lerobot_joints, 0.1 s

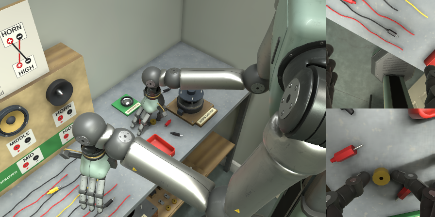R joints 2 1 -2 83 -4 -86 -44, 472 -226 18, -1 -1 -100, 65 76 -1, 30, tips 0 -25 145, 23 83 143, 0 23 146, -23 85 142. L joints 10 3 -10 104 11 -114 90, 501 194 201, 0 0 -100, 0 -100 0, 126, tips 0 76 145, 23 -74 147, 0 -74 147, -23 -74 147. Torso joints 923. Base. Camera 226 616 1001, 17 -67 -72, -97 -25 1
{"right_j1.pos": 2.4, "right_j2.pos": 0.8, "right_j3.pos": -2.0, "right_j4.pos": 82.9, "right_j5.pos": -3.6, "right_j6.pos": -85.6, "right_j7.pos": -43.8, "right_grip.pos": 24, "right_thumb_x.pos": 0.0, "right_thumb_y.pos": -24.5, "right_thumb_z.pos": 144.6, "right_index_x.pos": 23.0, "right_index_y.pos": 83.1, "right_index_z.pos": 142.7, "right_middle_x.pos": 0.0, "right_middle_y.pos": 23.2, "right_middle_z.pos": 145.9, "right_ring_x.pos": -23.0, "right_ring_y.pos": 84.9, "right_ring_z.pos": 142.2, "left_j1.pos": 10.2, "left_j2.pos": 2.6, "left_j3.pos": -10.3, "left_j4.pos": 103.8, "left_j5.pos": 10.8, "left_j6.pos": -113.7, "left_j7.pos": 89.8, "left_grip.pos": 100, "left_thumb_x.pos": 0.0, "left_thumb_y.pos": 75.7, "left_thumb_z.pos": 144.9, "left_index_x.pos": 23.0, "left_index_y.pos": -74.1, "left_index_z.pos": 146.5, "left_middle_x.pos": 0.0, "left_middle_y.pos": -74.1, "left_middle_z.pos": 146.5, "left_ring_x.pos": -23.0, "left_ring_y.pos": -74.1, "left_ring_z.pos": 146.5, "t1.pos": 922.6, "forward.pos": 0.0, "left.pos": 0.0, "turn_left.pos": 0.0}

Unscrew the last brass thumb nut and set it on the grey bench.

{"right_j1.pos": 1.5, "right_j2.pos": 0.5, "right_j3.pos": -1.8, "right_j4.pos": 87.1, "right_j5.pos": -1.0, "right_j6.pos": -88.4, "right_j7.pos": -40.5, "right_grip.pos": 30, "right_thumb_x.pos": 0.0, "right_thumb_y.pos": -29.1, "right_thumb_z.pos": 144.4, "right_index_x.pos": 23.0, "right_index_y.pos": 96.2, "right_index_z.pos": 133.7, "right_middle_x.pos": 0.0, "right_middle_y.pos": 26.2, "right_middle_z.pos": 145.9, "right_ring_x.pos": -23.0, "right_ring_y.pos": 94.9, "right_ring_z.pos": 135.2, "left_j1.pos": 10.1, "left_j2.pos": 2.6, "left_j3.pos": -10.3, "left_j4.pos": 103.9, "left_j5.pos": 10.8, "left_j6.pos": -113.7, "left_j7.pos": 89.8, "left_grip.pos": 100, "left_thumb_x.pos": 0.0, "left_thumb_y.pos": 75.8, "left_thumb_z.pos": 144.9, "left_index_x.pos": 23.0, "left_index_y.pos": -74.1, "left_index_z.pos": 146.5, "left_middle_x.pos": 0.0, "left_middle_y.pos": -74.1, "left_middle_z.pos": 146.5, "left_ring_x.pos": -23.0, "left_ring_y.pos": -74.1, "left_ring_z.pos": 146.5, "t1.pos": 922.6, "forward.pos": 0.0, "left.pos": 0.1, "turn_left.pos": 0.0}
